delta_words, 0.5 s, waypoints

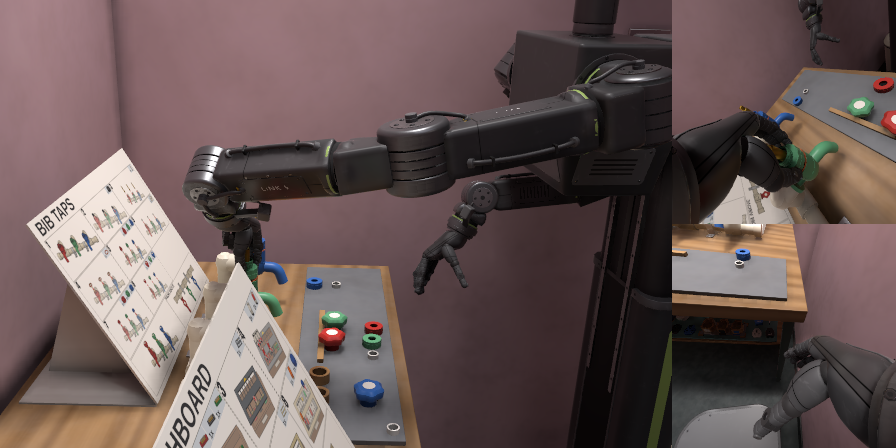R 231 595 1329, 8 84 -53, -88 31 36, 81, tips 13 -10 103, 18 89 104, 3 90 105, -11 90 102, -24 88 86. L -133 447 1051, 0 100 0, -24 0 -97, 28, tips 14 -19 104, 20 -59 106, 5 -59 105, -9 -36 47, -18 -35 43. Camera 570, 1 33 94, 100 -3 0

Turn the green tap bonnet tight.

R right 0 L left 1 down 1 ccw 33 open 7t502504500i500495500m500496500r500500500l501501501
